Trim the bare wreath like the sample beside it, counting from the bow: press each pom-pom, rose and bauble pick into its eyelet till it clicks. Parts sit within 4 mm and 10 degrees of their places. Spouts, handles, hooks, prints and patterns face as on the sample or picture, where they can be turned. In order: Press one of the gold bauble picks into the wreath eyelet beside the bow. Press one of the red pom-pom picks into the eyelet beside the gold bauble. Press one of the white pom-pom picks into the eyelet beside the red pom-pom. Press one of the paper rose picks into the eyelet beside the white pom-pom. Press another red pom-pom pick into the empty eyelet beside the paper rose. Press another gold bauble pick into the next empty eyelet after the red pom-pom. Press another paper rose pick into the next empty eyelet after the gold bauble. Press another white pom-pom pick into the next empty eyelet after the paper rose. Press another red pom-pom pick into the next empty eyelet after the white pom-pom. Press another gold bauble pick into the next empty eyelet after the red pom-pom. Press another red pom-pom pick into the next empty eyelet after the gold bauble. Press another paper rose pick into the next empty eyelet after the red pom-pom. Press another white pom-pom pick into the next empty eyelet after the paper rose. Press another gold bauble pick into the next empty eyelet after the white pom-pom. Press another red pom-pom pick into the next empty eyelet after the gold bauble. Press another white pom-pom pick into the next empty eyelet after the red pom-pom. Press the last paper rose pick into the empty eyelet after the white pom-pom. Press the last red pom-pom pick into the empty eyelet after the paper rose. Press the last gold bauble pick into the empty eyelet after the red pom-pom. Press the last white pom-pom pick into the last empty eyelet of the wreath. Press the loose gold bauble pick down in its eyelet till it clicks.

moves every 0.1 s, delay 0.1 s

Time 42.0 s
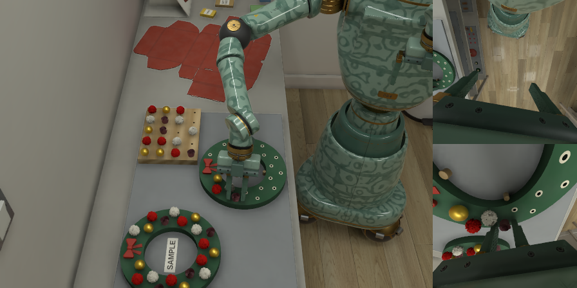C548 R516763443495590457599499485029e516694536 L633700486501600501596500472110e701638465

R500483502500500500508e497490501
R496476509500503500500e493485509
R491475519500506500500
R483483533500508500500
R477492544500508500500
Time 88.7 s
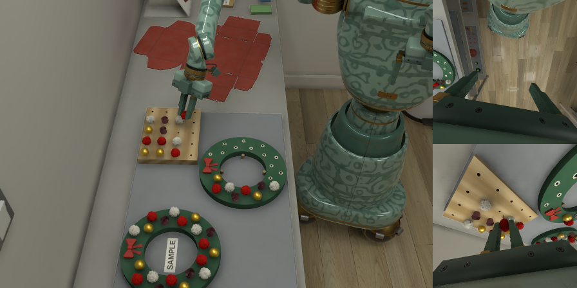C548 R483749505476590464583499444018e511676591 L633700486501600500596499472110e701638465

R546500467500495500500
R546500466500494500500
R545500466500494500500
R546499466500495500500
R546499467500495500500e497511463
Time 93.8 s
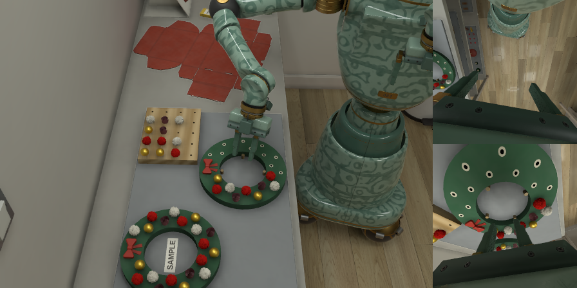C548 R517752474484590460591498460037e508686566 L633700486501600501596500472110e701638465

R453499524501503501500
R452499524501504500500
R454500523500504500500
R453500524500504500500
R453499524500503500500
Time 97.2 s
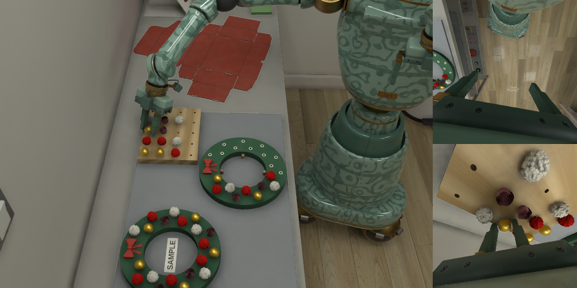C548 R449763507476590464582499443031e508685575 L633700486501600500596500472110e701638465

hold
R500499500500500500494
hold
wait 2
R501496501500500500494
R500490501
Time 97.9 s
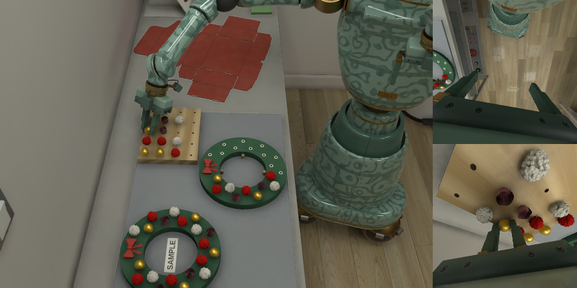C548 R449763507476590464582499443024e508685575 L633700486501600501596500472110e701638465

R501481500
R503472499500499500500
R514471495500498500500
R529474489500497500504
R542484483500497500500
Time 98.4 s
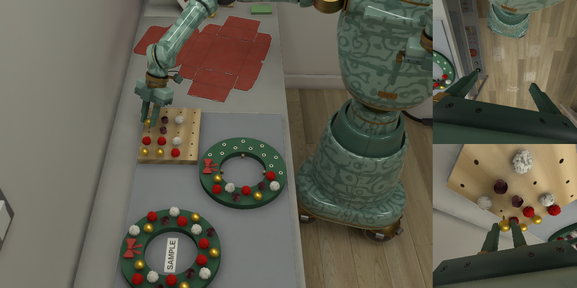C548 R453752506476590464583499445025e509680581 L633700486501600501596499472110e701638465

R547492481500497500500
R549498480500497499504
R549500480500497499500
R550500480
R549500481500498500500
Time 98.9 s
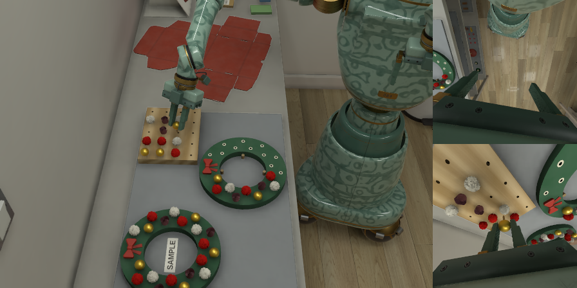C548 R478748495478590463586500449024e509679583 L633700486501600501596499472110e701638465

R550500481500497499500
R549500481500497499500
R549500480500497500500
R550500480500497500500
R550499480500497500500
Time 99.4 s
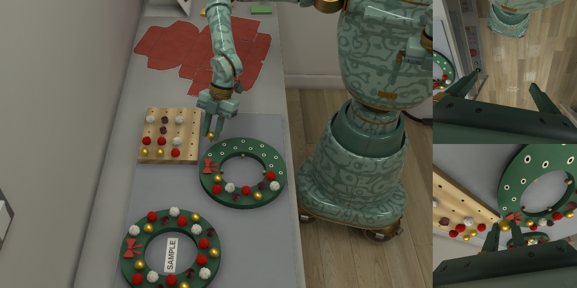C548 R504749485480590462588499453024e508683575 L633700486501600500596499472110e701638465

R549499480499497500500e500510472
R549499480499497499500
R549499481500497499500
R549500481
R549501480500498500500
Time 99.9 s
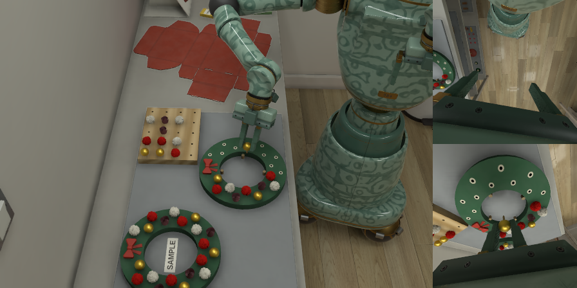C548 R530748475483590461590499457024e509690559 L633700486501600500596499472110e701638465

R545505482500497500500
R537510486500497500500
R525514491500497500500
R514514496
R506510499
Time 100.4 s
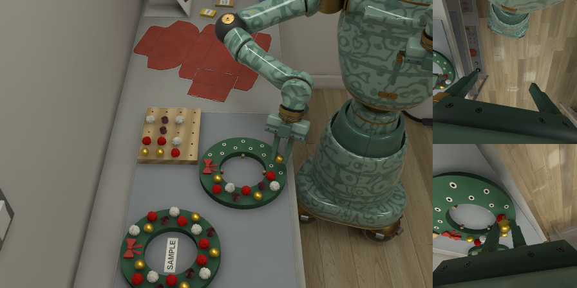C548 R549753467484590460592499461024e513697546 L633700486501600500596499472110e701638465

R502505500
hold
hold
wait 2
R500503500
R500506501
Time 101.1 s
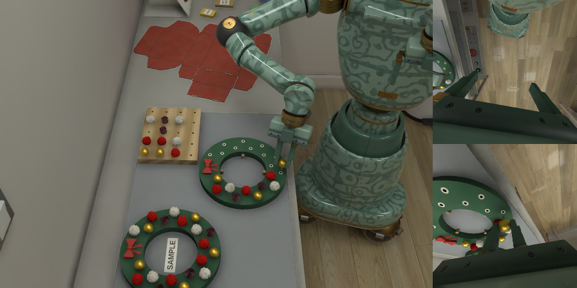C548 R550755467485590460592499462024e514698545 L633700486501600501596500472110e701638465

R500509501
R500510501
R500512500
R500513500
R500514501
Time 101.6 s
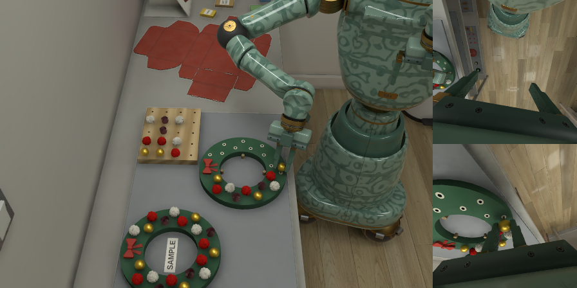C548 R550761467485590460592499461024e514701545 L633700486501600501596500472110e701638465

R501514501e501503499
R501513501500499500500
R500514501
R500505502
R500495502
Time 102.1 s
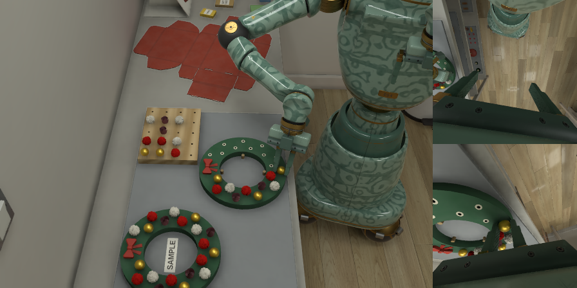C548 R550763467484589458593499462024e514701546 L633699487500600500596500472110e701638465

R500493501
R500493501
hold
R500497500
R500498500
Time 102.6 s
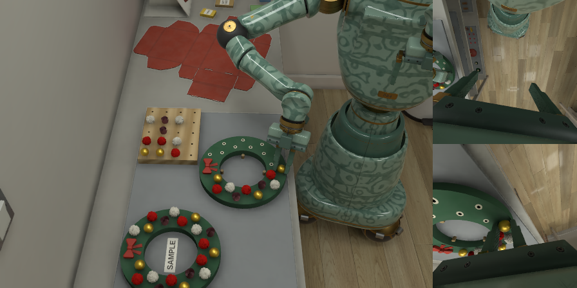C548 R550762467486590460593498462024e514700546 L633699486501600500596500472110e701638465

R500501500
R500504501500500501510
R500503501500500501507
hold
hold
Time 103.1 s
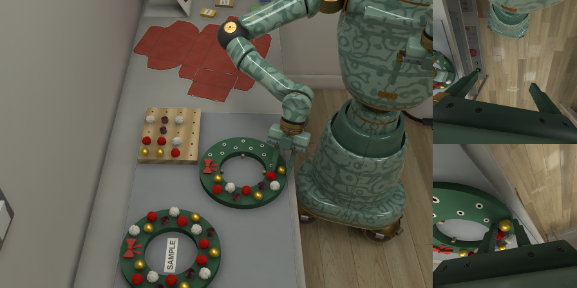C548 R550763467485590460593499462031e514700546 L633700486501600500596500472110e701638465

hold
R500492500
R499483500500500500506
R492475502
R482473505
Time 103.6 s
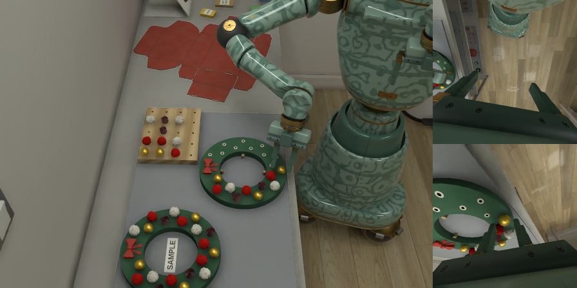C548 R548757467485590460593499462037e513698546 L633700486501600501596500472110e701638465

R467481508
R455491510
R449498511
R449500511
R449500511
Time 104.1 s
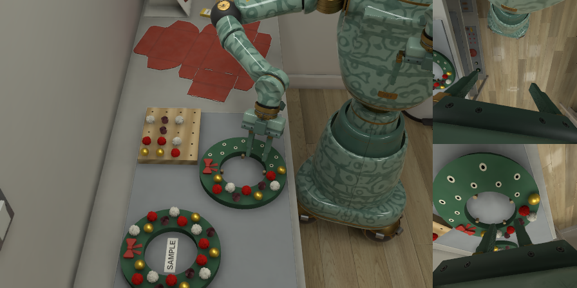C548 R526752472485590460593499462037e509690561 L633700486501600501596500472110e701638465

R450499511
R449499511
R449500511
R450500512
R450499511
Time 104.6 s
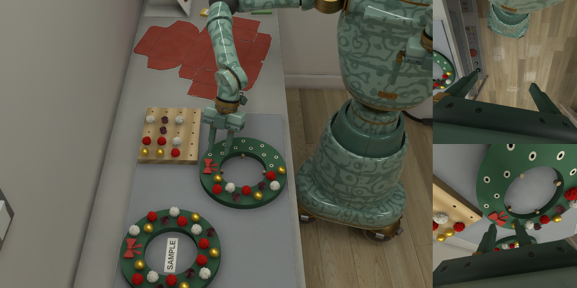C548 R499752477485590459593499462037e508686570 L633700486501600501596500472110e701638465

R449499511
R451500511
R457502510
R466505508
R477507506
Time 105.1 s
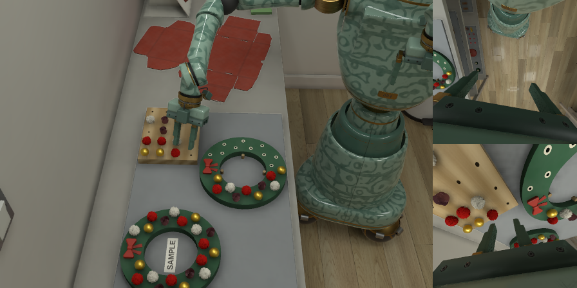C548 R475753483485590459593499462037e508686571 L633700486501600500596500472110e701638465

R487508503
R495505501
hold
hold
R501509501e500499498
